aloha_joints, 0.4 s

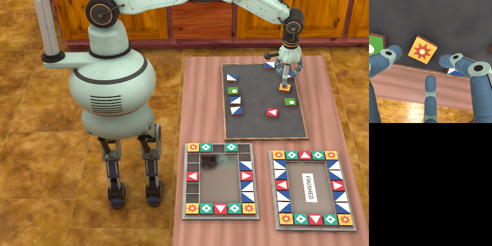R joints 93 71 49 10 61 -82, -66 -685 827, 2 0 -100, 96 -28 2, 50, tips 0 -53 147, 20 11 146, -21 12 146. Torso joints 277. Base. Camera -1670 -380 2104, 72 5 -69, 3 -100 -4
[1.628, 1.234, 0.855, 0.178, 1.066, -1.437, 0.35, 0.000, -0.053, 0.147, 0.020, 0.011, 0.146, -0.021, 0.012, 0.146, 0.277, 0.000, 0.000, 0.000]

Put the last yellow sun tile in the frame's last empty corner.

[1.618, 1.278, 0.843, 0.182, 1.031, -1.442, 0.35, 0.000, -0.053, 0.146, 0.020, 0.012, 0.146, -0.021, 0.012, 0.146, 0.277, 0.000, 0.000, 0.000]
